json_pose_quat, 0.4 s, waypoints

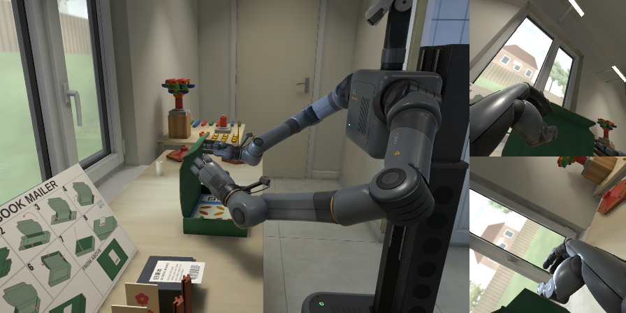R 661 -250 902, 72 66 22, 68 -73 -4, 28, tips 17 24 124, 25 69 125, 6 69 124, -15 69 121. L 585 117 935, 27 -96 -11, -73 -12 -67, 28, tips 17 -25 124, 26 -69 124, 6 -69 125, -15 -69 121. Base. Camera 467 1025 1242, 5 -96 -29, -100 -6 1
{"right": {"position": [0.661, -0.250, 0.902], "rotation": [0.298, -0.584, -0.216, -0.723], "gripper": 0.028, "thumb": [0.017, 0.024, 0.124], "index": [0.025, 0.069, 0.125], "middle": [0.006, 0.069, 0.124], "ring": [-0.015, 0.069, 0.121]}, "left": {"position": [0.585, 0.117, 0.935], "rotation": [0.183, 0.389, -0.636, 0.641], "gripper": 0.028, "thumb": [0.017, -0.025, 0.124], "index": [0.026, -0.069, 0.124], "middle": [0.006, -0.069, 0.125], "ring": [-0.015, -0.069, 0.121]}, "base": [0.000, 0.000, 0.000]}

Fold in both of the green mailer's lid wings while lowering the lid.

{"right": {"thumb": [0.017, 0.024, 0.123], "ring": [-0.014, 0.069, 0.121]}, "left": {"position": [0.611, 0.146, 0.920], "rotation": [0.229, 0.435, -0.460, 0.740], "ring": [-0.014, -0.070, 0.121]}}
